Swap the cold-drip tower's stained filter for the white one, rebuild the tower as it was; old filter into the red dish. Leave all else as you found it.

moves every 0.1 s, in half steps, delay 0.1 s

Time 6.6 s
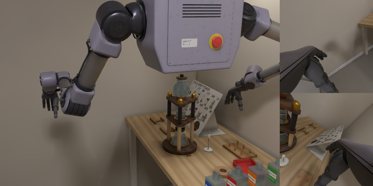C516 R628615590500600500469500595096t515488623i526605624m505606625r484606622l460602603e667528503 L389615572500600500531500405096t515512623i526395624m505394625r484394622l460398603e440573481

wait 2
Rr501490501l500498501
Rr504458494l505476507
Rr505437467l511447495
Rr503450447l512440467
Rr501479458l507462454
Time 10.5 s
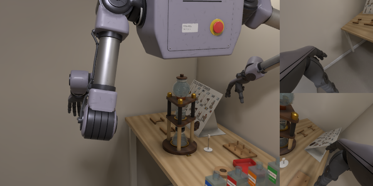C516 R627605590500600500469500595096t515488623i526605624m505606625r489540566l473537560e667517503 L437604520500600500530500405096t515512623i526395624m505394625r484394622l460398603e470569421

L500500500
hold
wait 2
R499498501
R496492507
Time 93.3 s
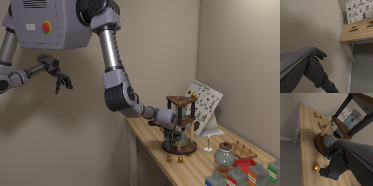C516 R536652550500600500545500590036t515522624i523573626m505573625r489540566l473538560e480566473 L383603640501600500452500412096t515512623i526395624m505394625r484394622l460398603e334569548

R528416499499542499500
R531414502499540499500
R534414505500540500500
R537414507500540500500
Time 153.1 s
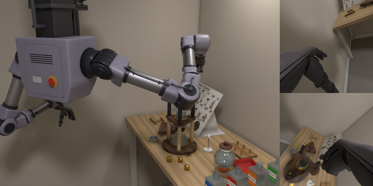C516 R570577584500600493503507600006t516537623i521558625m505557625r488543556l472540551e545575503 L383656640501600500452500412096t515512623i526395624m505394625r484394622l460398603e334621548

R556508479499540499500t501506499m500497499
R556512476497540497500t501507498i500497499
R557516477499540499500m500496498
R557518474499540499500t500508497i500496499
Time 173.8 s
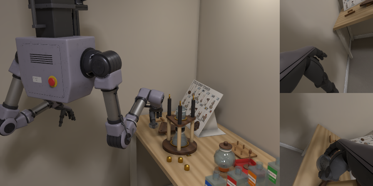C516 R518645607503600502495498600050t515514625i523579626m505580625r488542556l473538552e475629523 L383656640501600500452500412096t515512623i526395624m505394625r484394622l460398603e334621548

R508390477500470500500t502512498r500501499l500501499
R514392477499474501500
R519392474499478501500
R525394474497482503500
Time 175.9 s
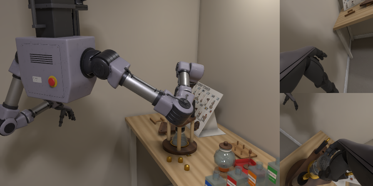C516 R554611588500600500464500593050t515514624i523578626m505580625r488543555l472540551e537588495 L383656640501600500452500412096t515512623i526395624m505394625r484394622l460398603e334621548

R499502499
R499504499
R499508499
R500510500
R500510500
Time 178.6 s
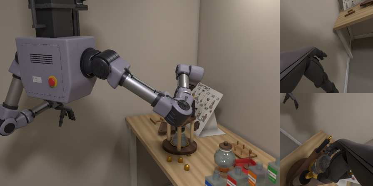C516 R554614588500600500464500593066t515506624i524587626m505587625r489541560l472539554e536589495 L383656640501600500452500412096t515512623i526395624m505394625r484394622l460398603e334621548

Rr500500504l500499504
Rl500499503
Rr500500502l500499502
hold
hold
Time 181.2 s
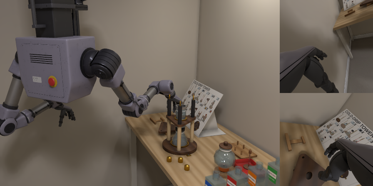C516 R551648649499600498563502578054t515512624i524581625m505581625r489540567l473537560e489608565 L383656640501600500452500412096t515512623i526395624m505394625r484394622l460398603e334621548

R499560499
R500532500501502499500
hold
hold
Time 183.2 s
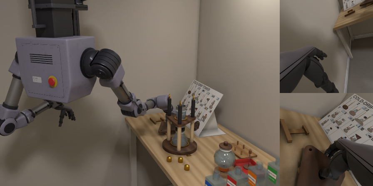C516 R550669650500600500568500574038t515521624i523574625m505574625r489540563l473538557e488608566 L383656640501600500452500412096t515512623i526395624m505394625r484394622l460398603e334621548

R500494500r500500497l500500498 L500494500
R500484500m500486496r500500497l500500498e500486500 L500484500e500484500
R500472500t502525493i499487497m500487496l500501498e500470500 L500474500e501470499
R501462501t502523494i499488497m500488496r500501497l500501498e500458500 L501464501e501460499
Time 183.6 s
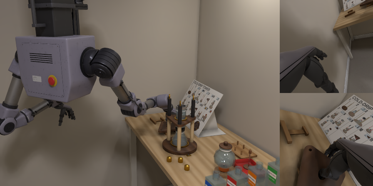C516 R550666650500600500567500574038t515520624i523573625m505573625r489540559l473538554e488607566 L383653640501600500452500412096t515512623i526395624m505394625r484394622l460398603e333620549

R500454500t502522495i499489498m500489497l500501498e500460500 L500456500e499458501
R500444500t502521495e499460499 L500444500e496456504
R500448500i499490498r500501499l500501499e499458499 L500448500e497456503
R500454500t502520495l500501499e500456500 L501454501e500456500
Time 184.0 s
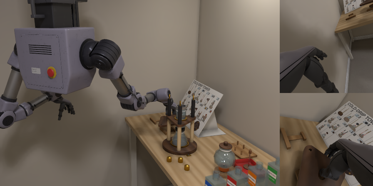C516 R550656650500600500567500574038t515520624i523573625m505573625r488541557l473539552e488599566 L383644640501600500452501412096t515512623i526395624m505394625r484394622l460398603e333612549

R500458500e500456500 L500460500e501456499
R500458500e500458500 L500458500e500458500
R500458500t502522495i499489498r500501500l500501500e500458500 L500458500e500458500
R500456500e500458500 L500458500e500458500
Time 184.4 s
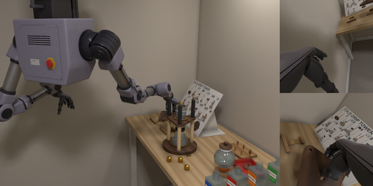C516 R550648650500600500567500574038t515520624i523573625m505573625r488542556l472540551e488590566 L383635640501600500452500412096t515512623i526395624m505394625r484394622l460398603e333603549

R501458501t502523494i499488497e500456500 L500460500e501456499
R501456501e500456500 L500456500e500456500
R500460500e500458500 L500460500e500458500
R500456500e499458499 L500456500e500458500
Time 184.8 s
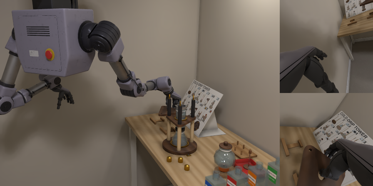C516 R550639650500600500567500574038t515520624i523573625m505573625r488543556l472540551e488581566 L383626640501600500452500412096t515512623i526395624m505394625r484394622l460398603e333594549

R500458500t503524494m500488497e499458499 L500458500e500458500
R500456500t503525494e500458500 L500456500e500458500
R500456500m500488496e500458500 L500458500e500458500
R500460500e500458500 L500460500e501458499
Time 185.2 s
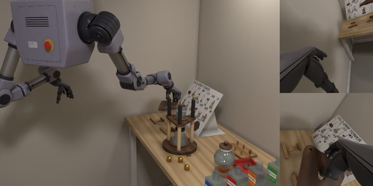C516 R550630650500600500567500574038t515520624i523573625m505573625r488543556l472540551e488572566 L383617640501600500452500412096t515512623i526395624m505394625r484394622l460398603e333586549

R500460500e500458500 L500462500e501458499
R500460500t502524494m500489497e500458500 L500460500e501458499
R501456501e500458500 L500458500e500458500
R500462500e500458500 L500462500e501460499
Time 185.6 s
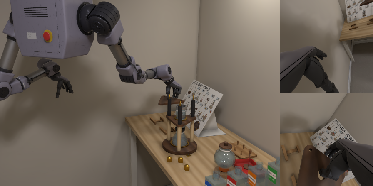C516 R550622650500600500567500574038t515520624i523573625m505573625r488543556l472540551e488564566 L383609640501600500452500412096t515512623i526395624m505394625r484394622l460398603e333577549

R500468500e501456501 L500468500e504458496
R500480500e501468501 L500482500e504470496
Rt502523495i499489498
hold
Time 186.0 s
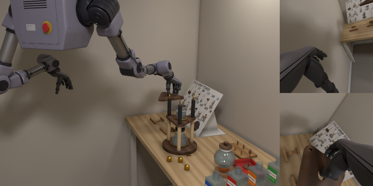C516 R550616650500600500568500574038t515520624i523573625m505573625r488543556l472540551e488556566 L383603640501600500452500412096t515512623i526395624m505394625r484394622l460398603e334569548

L500498500
Rt502522495
Rt502521495i499490498m500490497
R500494500t502520495
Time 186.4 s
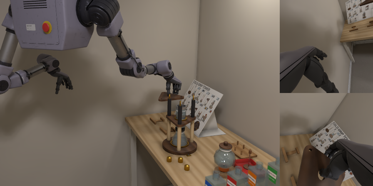C516 R550616650500600500568500574038t515520624i523573625m505573625r488543556l472540551e488555566 L383603640501600500452500412096t515512623i526395624m505394625r484394622l460398603e334569548

R500478497500498500500
R503460489497494503500
R509440464494486506500t502521495
R515428440492476506500t502523495i499489498m500489497
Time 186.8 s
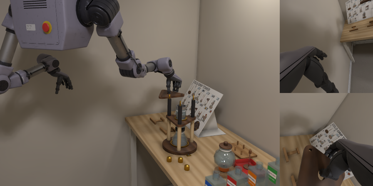C516 R550611648499600499565502576038t515520624i523573625m505573625r488543556l472540551e488557565 L383603640501600500452500412096t515512623i526395624m505394625r484394622l460398603e334569548

R515426418493470507500t502523494
R513438405496470507500
R514450392502470504500
R514462386504470501500
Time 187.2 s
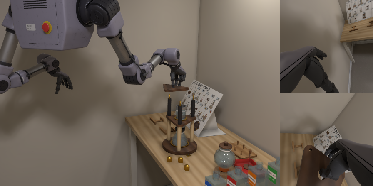C516 R553597631496600495549506587038t515520624i523573625m505573625r488543556l472540551e493563553 L383603640501600500452500412096t515512623i526395624m505394625r484394622l460398603e333569549

R514472386506472503500t502521495
R513480388507472501500
R510496391506472497500
R507512408504476496500
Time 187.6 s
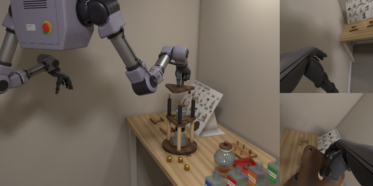C516 R556592608498600500530501595038t515520624i523573625m505573626r488543556l472540551e504567526 L383603640501600500452500412096t515512623i526395624m505394625r484394622l460398603e333569549

R506526445501484496500t502520496i499490498m500490497
R504530476
R500522497
hold
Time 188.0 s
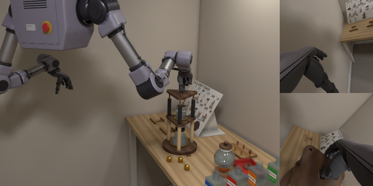C516 R556597598500600500521500598038t515520624i523573625m505573626r488543556l472540551e509565507 L383603640501600500452500412096t515512623i526395624m505394625r484394622l460398603e333569548

R501500499
hold
R500500500499498501500
R500502500497496500500t501519496
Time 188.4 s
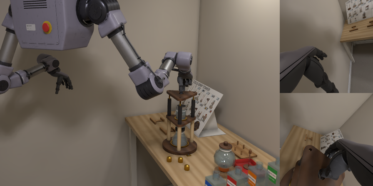C516 R556597598500600500521500598038t515520625i523573625m505573625r488543556l472540551e509565507 L383603640501600500452500412096t515512623i526395624m505394625r484394622l460398603e334569548

R500504500496496499500
R499508501
R499510501499500499500
R500510500
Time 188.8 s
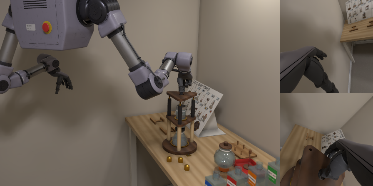C516 R556599598501600498519502598038t515520624i523573625m505573626r488543556l472540551e509566509 L383603640501600500452500412096t515512623i526395624m505394625r484394622l460398603e334569548

R501510499
R500510500
R500510500
R500510500
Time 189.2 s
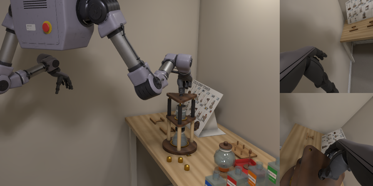C516 R556601598501600498519502598038t515520624i523573625m505573626r488543556l472540551e508566509 L383603640501600500452500412096t515512623i526395624m505394625r484394622l460398603e334569548

R500510500
R500510500
R500510500
R500510500
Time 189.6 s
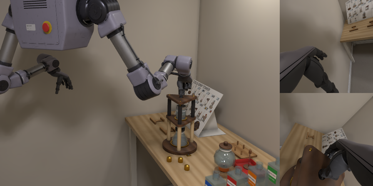C516 R556603598501600498519502598038t515520624i523573625m505573626r488543556l472540551e507567509 L383603640501600500452500412096t515512623i526395624m505394625r484394622l460398603e334569548

R500510500
R500512500
R500510500t502520495
hold
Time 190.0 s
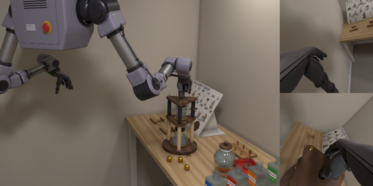C516 R556605598501600498519502598038t515520624i523573625m505573625r488543556l472540551e506567510 L383603640501600500452500412096t515512623i526395624m505394625r484394622l460398603e334569548

hold
hold
Rt501510498i500495499m500495498
Rt500499500i500501500m500500501
Rm500501500
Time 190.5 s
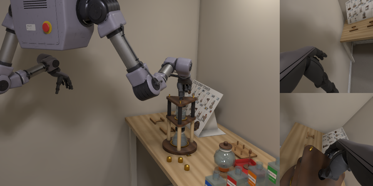C516 R556605598501600498519501598039t515519624i523573625m505573625r488543556l472540551e506567509 L383603640501600500452500412096t515512623i526395624m505394625r484394622l460398603e334569548

R500502500i500501500m500501500
Rt500499500i500501500m500501500
Ri500502500m500502500
R500500500t500495500i500505500m500506500r500500501l500500501
Rt500494500i501506500m500506500r500498505l500499504
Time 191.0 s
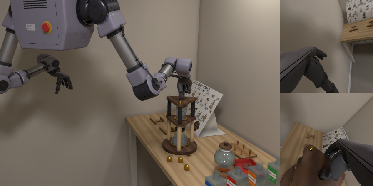C516 R556606598501600498519502598043t515517624i523575625m505575626r488543556l472540551e506567510 L383603640501600500452500412096t515512623i526395624m505394625r484394622l460398603e334569548

Rt500496500r500499505l500499504
Rr500499505l500499504
Rr500499505l500499504
Rl500499503
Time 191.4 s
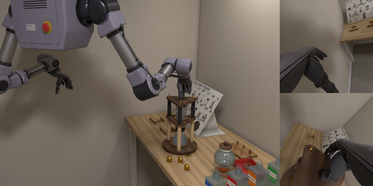C516 R556606598501600498519502598054t514512624i524581625m505581626r488542561l472539555e506567510 L383603640501600500452500412096t515512623i526395624m505394625r484394622l460398603e334569548

Rr500499503l500499503
hold
Rl500499501
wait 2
R500482500500496500500
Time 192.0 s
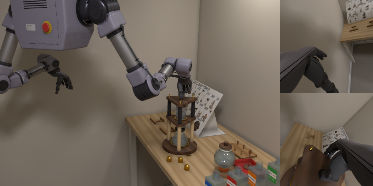C516 R556606598501600498519502598054t514512624i524581625m505581626r489540566l473538560e506567510 L383603640501600500452500412096t515512623i526395624m505394625r484394622l460398603e334569548

R503462497500494500500t501502500i500498500m500498500
R516442480t501505500i500495500m500495500
R530442457500498500500m500494500
R543458431500496500500t500505500i500495500m500494500
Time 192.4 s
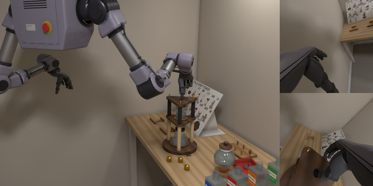C516 R558597595501600498517501599048t515515624i523578625m505578626r489540566l473537560e510565507 L383603640501600500452500412096t515512623i526395624m505394625r484394622l460398603e333569549

R549482417501494501500t500504500i500495500m500496500
R547506407501492501500t500504500
R540524403499490501500i500499500m500497499
R529544406499488501500t500512498i500495499m500494498r500500498l500500498
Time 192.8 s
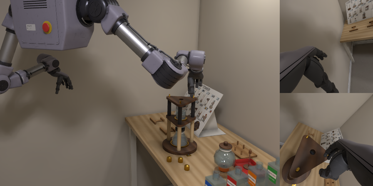C516 R567595577501600499512501599038t515520624i523573625m505573626r489540566l473537560e524548486 L383603640501600500452500412096t515512623i526395624m505394625r484394622l460398603e333569549

R520558409500488503500t500501500i500499500m500500499r500500501l500501500
R506570415500490503500m500502500r500500501l500500501
R498578421500492500500i500502501m500503501l500500501
R488584428500492500500
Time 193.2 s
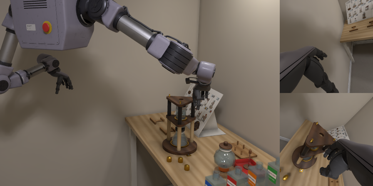C516 R570607559500600498504502600034t515522624i523571625m505572624r489540566l473538560e530532472 L383603640501600500452500412096t515512623i526395624m505394625r484394622l460398603e333569549

R483588434500494500500
R476590441500494500500
R470592444
R469592449501496501500
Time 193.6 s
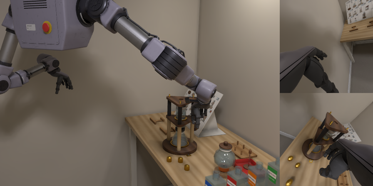C516 R566626546501600499499501600036t515521624i523572626m505572625r489540566l473538560e524536468 L383603640501600500452500412096t515512623i526395624m505394625r484394622l460398603e334569548

R468594450
R468596453
R466594457500498500500
R468596461500496500500
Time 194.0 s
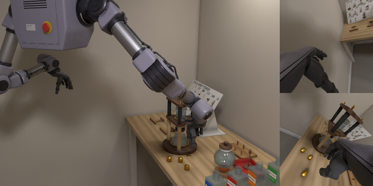C516 R559645536500600500498500600036t515521624i523572626m505572625r489540566l473538560e515546469 L383603640501600500452500412096t515512623i526395624m505394625r484394622l460398603e334569548

R472590468
R482572481500498500500
R493554490500498500500
R500528497
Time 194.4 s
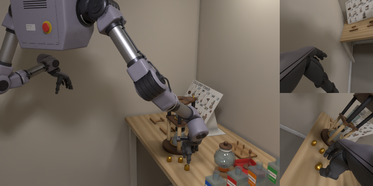C516 R554662530500600500496500600036t515521624i523572626m505572625r489540566l473538560e508557476 L383603640501600500452500412096t515512623i526395624m505394625r484394622l460398603e334569548

hold
R500500497
hold
R500502500
R500514500
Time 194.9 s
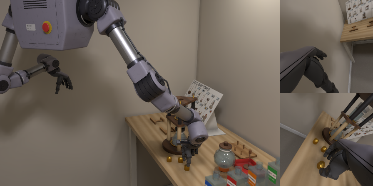C516 R554664530500600500495500600036t515521624i523572626m505572625r489540566l473538560e508559480 L383603640501600500452500412096t515512623i526395624m505394625r484394622l460398603e334569548

R500528497t500503500i500497500m500499500
R499536499t500506500i499494500m500495500
R499534499i499493500m500492500
R500522500t500505500i499493500m500495500
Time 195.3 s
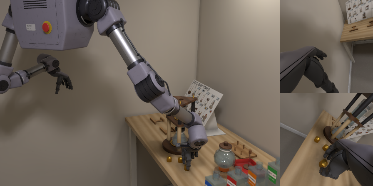C516 R554669530500600500496500600031t515524624i522569626m505571625r489540566l473538560e508561485 L383603640501600500452500412096t515512623i526395624m505394625r484394622l460398603e334569548

Rt500504500i499494500m500495500
Rt500504500m500496500
Rt500502499i500497499m500499500
Rt500509497i500494498m500497498r500500498l500500498
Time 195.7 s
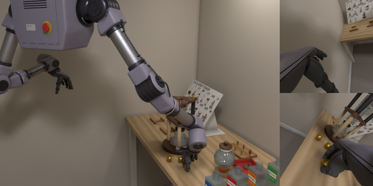C516 R554672530500600500495500600021t515528625i522563626m505564626r489540566l473538560e509562490 L383603640501600500452500412096t515512623i526395624m505394625r484394622l460398603e334569548

Rt501516495i499492497m500495497r500500497
Rt502517495i499491497m500493497r500500497l500500497
Rt502517495i499490497r500500497
R500496500500498500500r500500497l500500498
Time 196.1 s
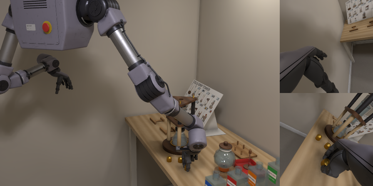C516 R554672530500600500495500600018t515529624i522562625m505564625r489540564l473538557e509562490 L383603640501600500452500412096t515512623i526395624m505394625r484394622l460398603e334569548

R500482500500494500500r500500497l500500498
R501464501500486500500r500500497l500500498
R506440506499478499500
R513420515497472500500r500501497l500501498
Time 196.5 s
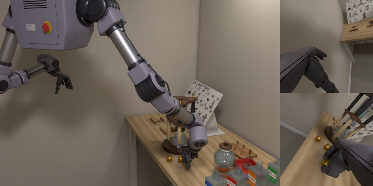C516 R554668530500600500491500600018t514530624i522562626m505564625r489540560l473538555e509561486 L383603640501600500452500412096t515512623i526395624m505394625r484394622l460398603e333569549

R522408526496470502500
R529406536494470503500
R532404544494470503500t503516496r500501499l500501498
R531408549496472502500
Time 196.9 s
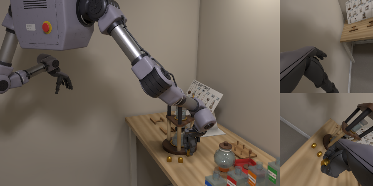C516 R558651534500600497470503595018t514530624i522562626m505564625r488541557l473539553e514553478 L383603640501600500452500412096t515512623i526395624m505394625r484394622l460398603e333569549

R530408553497472500500
R527410556497472500500t503516495r500501499l500501499
R524412559499474501500
R524410564501474501500
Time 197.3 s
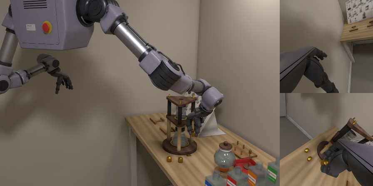C516 R564632545501600494452506587018t515530624i522562626m505563625r488542556l472540551e522548481 L383603640501600500452500412096t515512623i526395624m505394625r484394622l460398603e334569548

R520412566503476503500
R517418566504476504500
R513422570506476503500
R513420576506476503500
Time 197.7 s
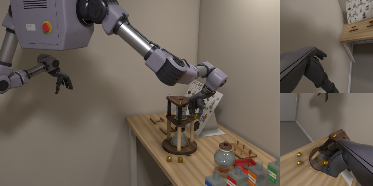C516 R569614558500600496437503577018t516530624i522562626m505563625r488543556l472540551e528546491 L383603640501600500452500412096t515512623i526395624m505394625r484394622l460398603e334569548

R511422579507478504500
R509426583507480504500
R508436585506480503500
R505446590503480503500
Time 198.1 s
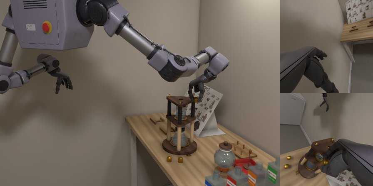C516 R571598574499600501425498566018t516530624i522562626m505563625r488543556l472540551e531546508 L383603640501600500452500412096t515512623i526395624m505394625r484394622l460398603e334569548

R504474589499480499500
R502502579497480494500
R499516551497482494500
R501516520497482497500
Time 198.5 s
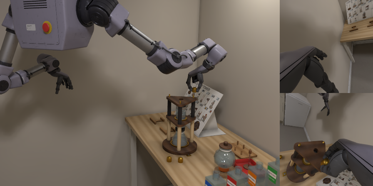C516 R572592592499600501416498555018t516530624i522562626m505563625r488543556l472540551e531543534 L383603640501600500452501412096t515512623i526395624m505394625r484394622l460398603e334569548

R501516501499482499500
R500514500499482499500
R500512500499484499500
R501510499500486500500
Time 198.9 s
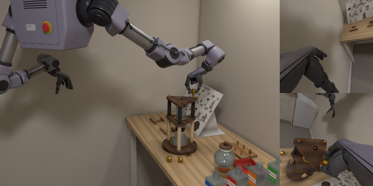C516 R572595594500600500410500544018t516530624i522562626m505563625r488543556l472540551e530540544 L383603640501600500452500412096t515512623i526395624m505394625r484394622l460398603e334569548

hold
R500502500
Rt501516495
hold
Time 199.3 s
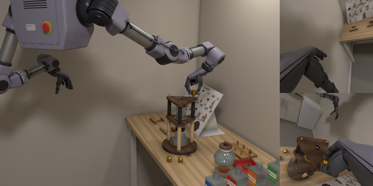C516 R572596594500600500407500538018t516530624i522562626m505563625r488543556l472540551e530538547 L383603640501600500452500412096t515512623i526395624m505394625r484394622l460398603e334569548

R500500500
R500502500
R500504500
R501508501
